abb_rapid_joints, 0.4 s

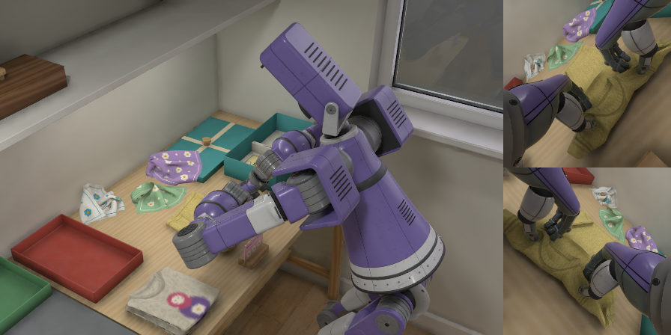R joints 78 40 -83 122 28 -77 68, 417 -54 24, -12 -3 -99, 95 27 -12, 20, tips 15 28 124, 21 64 125, 4 62 126, -12 64 122. L joints 85 44 -91 123 30 -72 71, 419 74 25, -12 4 -99, -95 28 12, 22, tips 15 -28 124, 21 -65 125, 4 -64 125, -12 -62 122. Torso joints 423. Base. Camera -459 1295 1281, 44 -70 -55, -85 -53 0
T_ROB_R: MoveAbsJ [78.2,39.8,-83.1,121.6,28.2,-77.1,67.5], vmax, fine, tool0;
T_ROB_R: g_MoveTo 19.7;
T_ROB_R: Set_thumb [15.0,28.5,124.4];
T_ROB_R: Set_index [20.9,64.0,125.5];
T_ROB_R: Set_middle [4.1,62.4,125.7];
T_ROB_R: Set_ring [-12.4,64.2,121.5];
T_ROB_L: MoveAbsJ [85.2,43.7,-90.7,122.6,30.2,-72.3,70.6], vmax, fine, tool0;
T_ROB_L: g_MoveTo 21.8;
T_ROB_L: Set_thumb [15.2,-27.5,124.4];
T_ROB_L: Set_index [20.9,-64.6,125.3];
T_ROB_L: Set_middle [4.0,-64.1,125.2];
T_ROB_L: Set_ring [-12.2,-62.4,122.1];
Set_torso [423.2];
Set_base [0.0,0.0,0.0];

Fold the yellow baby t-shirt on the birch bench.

T_ROB_R: MoveAbsJ [77.6,40.2,-83.4,122.5,26.6,-77.1,68.2], vmax, fine, tool0;
T_ROB_R: g_MoveTo 4.5;
T_ROB_R: Set_thumb [15.1,35.9,124.4];
T_ROB_R: Set_index [20.9,54.9,125.5];
T_ROB_R: Set_middle [4.1,52.5,125.8];
T_ROB_R: Set_ring [-12.4,56.0,121.6];
T_ROB_L: MoveAbsJ [84.4,44.5,-90.8,123.8,28.6,-72.1,71.3], vmax, fine, tool0;
T_ROB_L: g_MoveTo 8.0;
T_ROB_L: Set_thumb [15.3,-34.7,124.4];
T_ROB_L: Set_index [20.9,-56.5,125.4];
T_ROB_L: Set_middle [4.0,-56.0,125.3];
T_ROB_L: Set_ring [-12.2,-52.5,121.1];
Set_base [0.1,0.0,0.0];
